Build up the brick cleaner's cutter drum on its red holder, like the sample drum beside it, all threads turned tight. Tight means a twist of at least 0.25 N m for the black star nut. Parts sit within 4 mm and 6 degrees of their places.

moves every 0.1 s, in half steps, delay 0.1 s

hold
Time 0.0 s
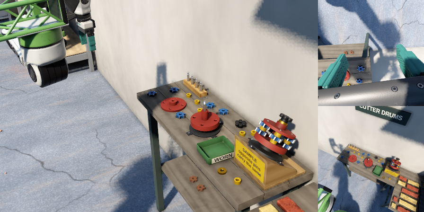C532 R402673675500600500447500585094e342634622

Re503512503
hold
hold
hold
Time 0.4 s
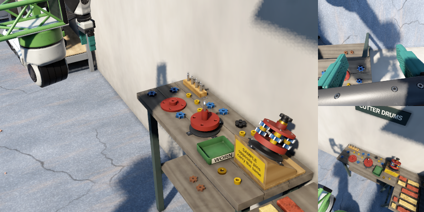C532 R402673675500600500447500585094e342636622

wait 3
B504502499
B511505497
R502500501 B517508495
B522510493
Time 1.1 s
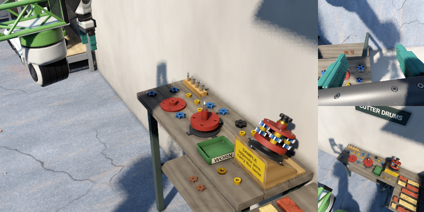C532 R404673677500600500447500585094e344636624

B527512492
B532514491
B535516489
B537517488
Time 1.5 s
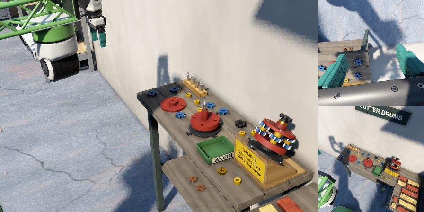C532 R417673687500600500450500586094e358636638

B539517489
B539517489
B538517488
B537517489
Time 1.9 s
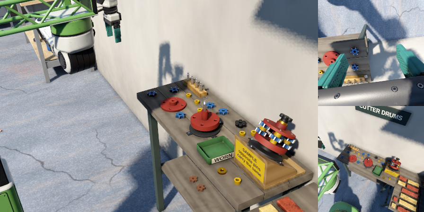C532 R433673698500600500452500588094e370636648

B534515490
B530513491
B525511492
B520509494
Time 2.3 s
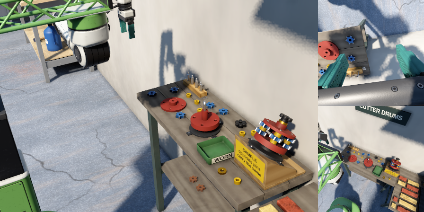C532 R448673708500600500455500589094e384636661

B514507496
B508504498
hold
hold
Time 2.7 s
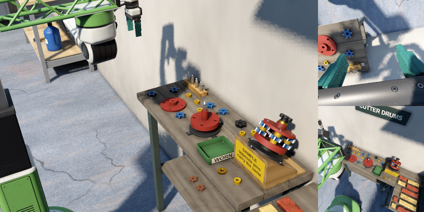C532 R455673713500600500456500590094e390636666

hold
hold
E499501
E484509
E455524
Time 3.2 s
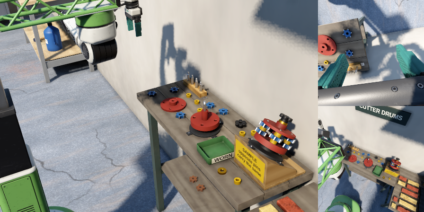C532 R455673713500600500456500590094e390636666

E422541
E397554
E388558
E399553
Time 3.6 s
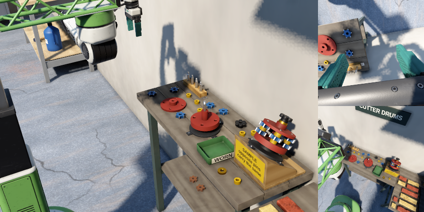C532 R455673713500600500456500590094e390636666

E428538
hold
hold
hold
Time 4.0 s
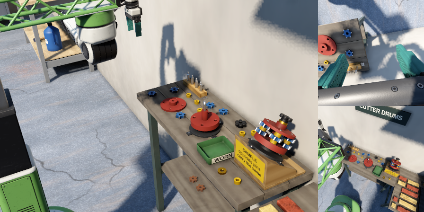C532 R455673713500600500456500590094e390636666

hold
hold
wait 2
R524514498500500500460
R500500500500500500460
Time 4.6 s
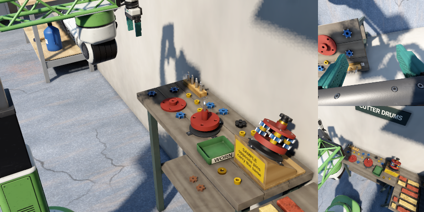C532 R455673713500600500456500590094e390636666

R486492501500500500460
R486490499500500500460
R502500498500500500460
R502500500500500500462
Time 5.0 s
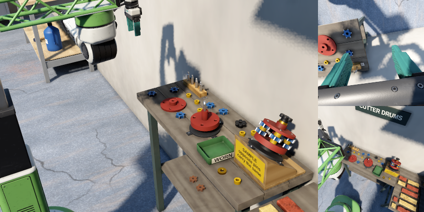C532 R455673713500600500456500590074e390636666

hold
hold
hold
hold
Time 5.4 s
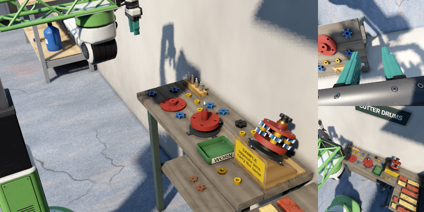C532 R455673713500600500457500590036e391636666

R508528493
R519558487e496504498
R531580484e504514502
R539586483e517536507
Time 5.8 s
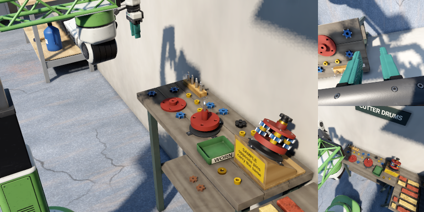C532 R458681711500600500457500590036e391638666

R553588482e531550512
R565576485e543546515
R578564490e555536518
R588556492e568524521
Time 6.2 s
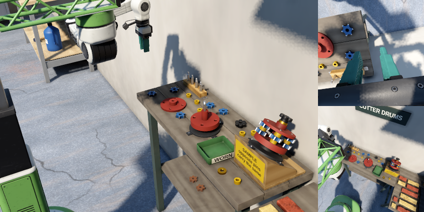C532 R468697708500600500457500590036e396646668

R596542495
R598530499
R600522501
R602516501
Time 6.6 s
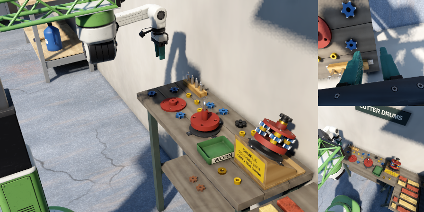C532 R491708707500600500456500590036e419651674

R604518501
R600522503
R584538502
R564556501
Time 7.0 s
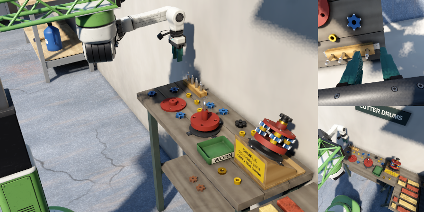C532 R511712708500600500456500590036e435653674

R538562501
R518554501
R504532500
hold
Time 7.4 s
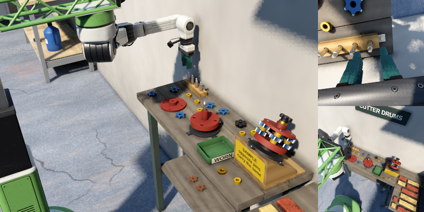C532 R521725708500600500456500590036e447659672

R500500500
hold
R500500500
R502510500
R504522500
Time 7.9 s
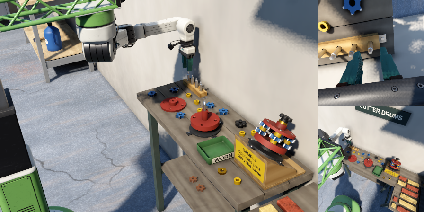C532 R521725708500600500456500590036e447659672

R504532500
R502538500
R502540498
R502536500
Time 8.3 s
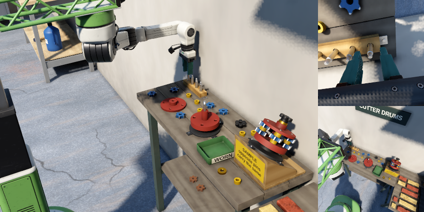C532 R521732708500600500456500590036e448663671

R498522500
hold
hold
R500498500500500500464
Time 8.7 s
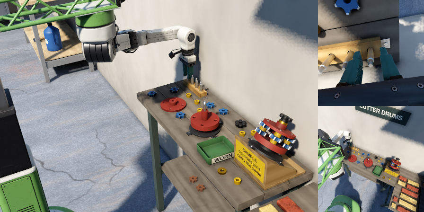C532 R521737708500600500457500590036e449665670

hold
hold
hold
hold
hold
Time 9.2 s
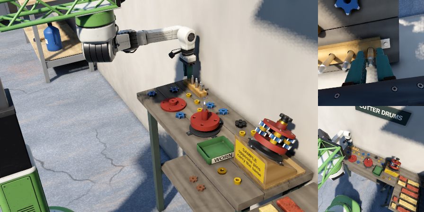C532 R521737708500600500457500590019e449665670

hold
hold
R500494500
R500466500e490478507
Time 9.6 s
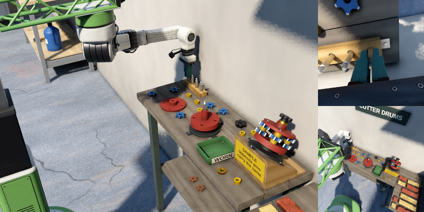C532 R521737708500600500457500590011e449665670

R500432496e485462513
R496414476500502500500e473460516
R494414450500504500500e465466515
R490434422500506500500e461480511
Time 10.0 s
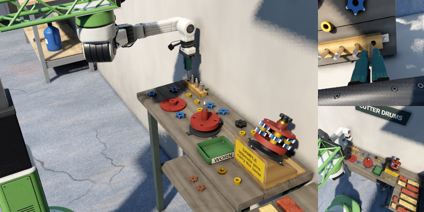C532 R521723704500600501457500590011e446659672

R489458403500508500500e460496505
R486478391498510502500e468502502
R486486389498510502500
R488488389498510500500
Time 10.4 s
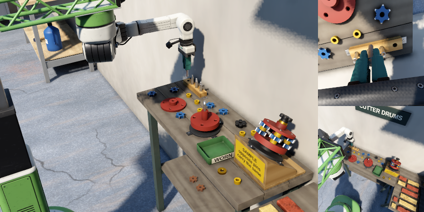C532 R519714684500600501463499593011e437657674

R490488386498510500500
R494488386498510500500e504506498
R500488386498510500500
R504488387498510500500
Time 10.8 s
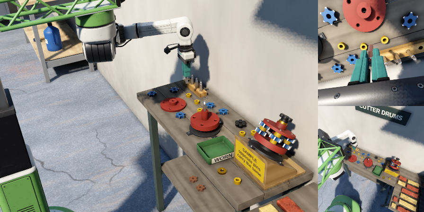C532 R517712660500600501470499595011e435659673

R508488387498510500500
R512486389500508502500e558502494
R516486389500508500500e568498491
R518488390500510500500e573500487
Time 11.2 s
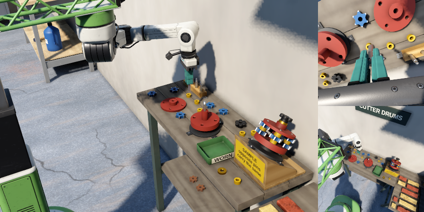C532 R519709632500600501477499597011e447660672

R522488392498510500500e581496482
R526486392498510500500e591470481
R529488394500510500500e598468473
R527500396500510500500e594490463
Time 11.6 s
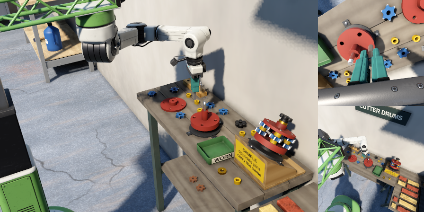C532 R524706612500600501484499599011e461657669

R527516400498508500500
R521542422498506500500
R512566449500504500500
R506572475
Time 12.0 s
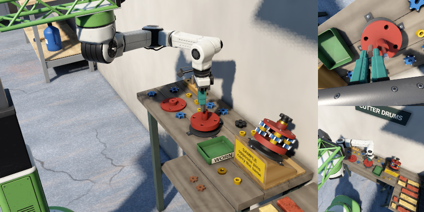C532 R529713593499600500489500599011e479659660

R503562490
R500536498
Re498498502
hold
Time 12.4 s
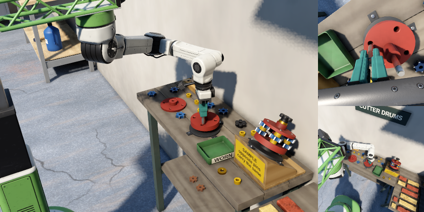C532 R530724591500600500490500599011e480666657

hold
R496500500
R492504501
R494510500
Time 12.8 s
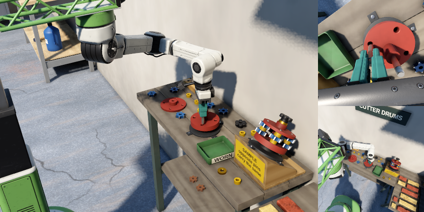C532 R529724591500600500490500599011e480665657

R498514500
R498518500
R498518500
R500518502
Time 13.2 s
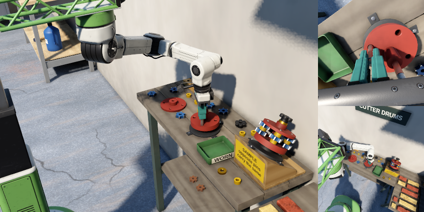C532 R528727591500600500490500599011e479667657

R500514502500502500510
R500510502
R500504502502500500500
hold
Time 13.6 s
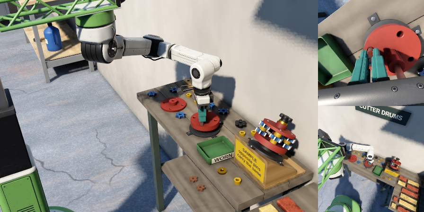C532 R528730591500600499490501600012e478669657

hold
hold
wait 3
R500468500
R500436500
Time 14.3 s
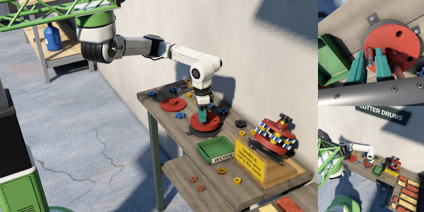C532 R529730591500600500490500600021e479669657

R500412506500498500500e509454511
R499402512500498500515e507442516
R502402528500496500500
R503414544500494500500
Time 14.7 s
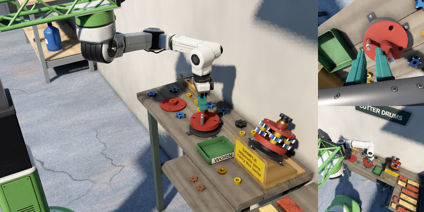C532 R529713592500600500489500599021e480660659

R505448568500492502500
R506486588500490502500
R507514600500490500500e436500531
R507528600500490500500e434506529
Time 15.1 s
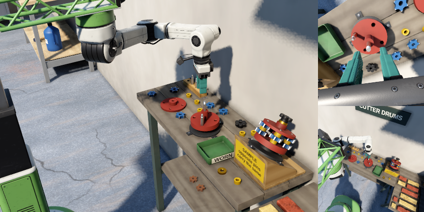C532 R530701606500600500484500599036e473653665

R507532600500488500500e443510520
R509532600500488500500e451510516
R507532600500488500500e455508513
R507532598502488500500
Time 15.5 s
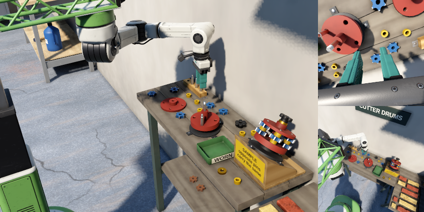C532 R531708628500600500475500597036e460655670

R507532598502488500500
R509530598500490498500
R507532600500488498500
R507530600502488500500e488500503
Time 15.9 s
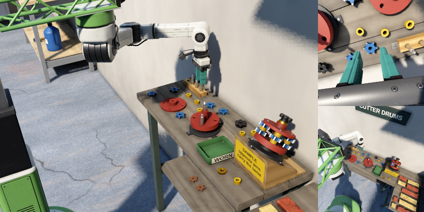C532 R533715650500600499467501594036e453658671

R509530598502488500500
R507530594502490500500
R505534574500492500500
R504532550500494500500
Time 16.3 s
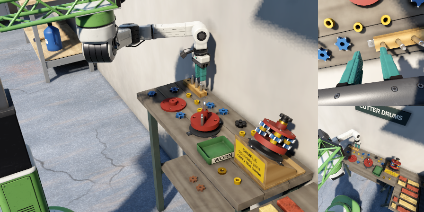C532 R535722671500600500459500591036e452659671

R502520524
R501504508
hold
hold
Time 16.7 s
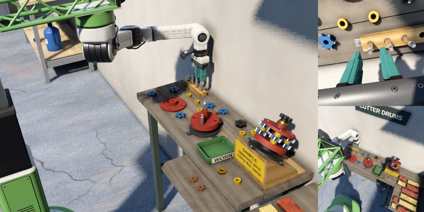C532 R535726678500600500457500590036e453661670

hold
hold
hold
R500498498
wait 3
R502514498
R502528498
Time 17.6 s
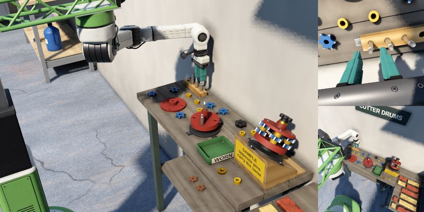C532 R535726678500600500457500590036e453661670

R502536498
R500536500e500514494
R500534500e502514494
R500528500e504510496
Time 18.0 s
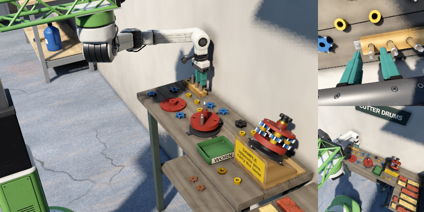C532 R536733677500600500457500590036e454664669

R500518500
hold
hold
R500498498502500498464
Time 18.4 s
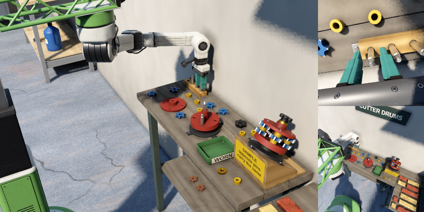C532 R536737678500600500457500590036e455665668

hold
R498500500500498500500
hold
hold
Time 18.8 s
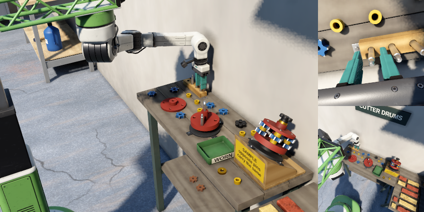C532 R536737678500600500456500590035e454666668

hold
hold
hold
R500494500
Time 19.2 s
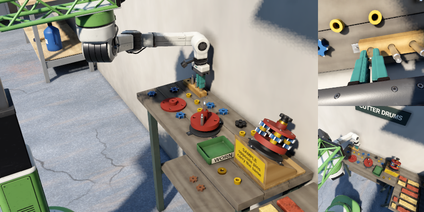C532 R536737678500600500456500590011e454666668

R500470500
R502442494500502500500
R504432468500504500500
R508438437500508500500
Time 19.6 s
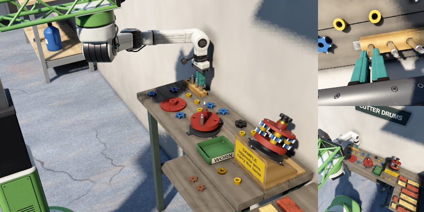C532 R536731677500600500457500590011e454663669

R508462415500512500500e510486501
R509482403498512500500e520494497
R511494397498512500500e524500494
R511498397500512500500
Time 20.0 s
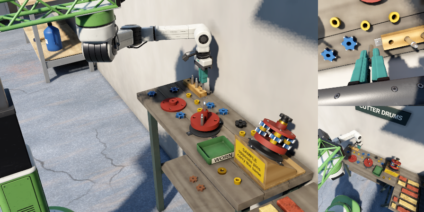C532 R537722660501600500463500593011e455660670

R511496397500514500500
R511498399500514502500
R511498399500512500500e543504483
R511498397498512500500e547502481
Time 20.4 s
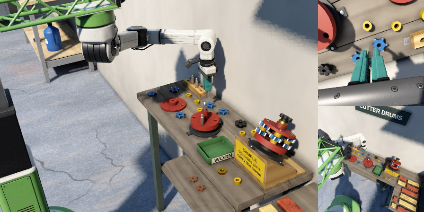C532 R540722638500600501473499596011e463661667

R511496397498514500500
R511498399500514500500
R509498399500512500500
R509500401500512500500e558506464
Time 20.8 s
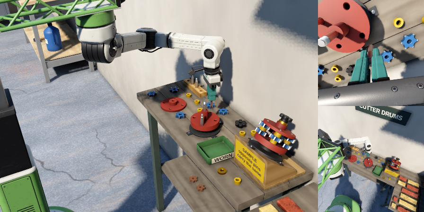C532 R542721613500600500483500599011e477663660

R508506421500510500500e548504469
R506512445500506500500e532506476
R502510474498504500500
R501504492
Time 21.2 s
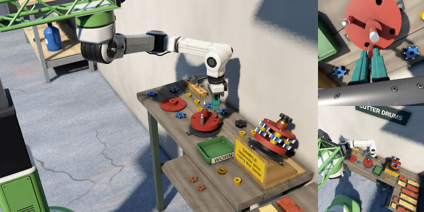C532 R544723599500600501489499599011e484664655

R500500500
hold
hold
R498506500
R498516500
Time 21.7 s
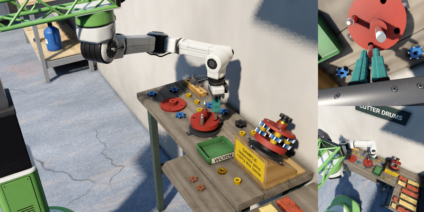C532 R544723598500600500490500600011e484664655

R500520500
R500520500
R500518500
R500516500500500500510
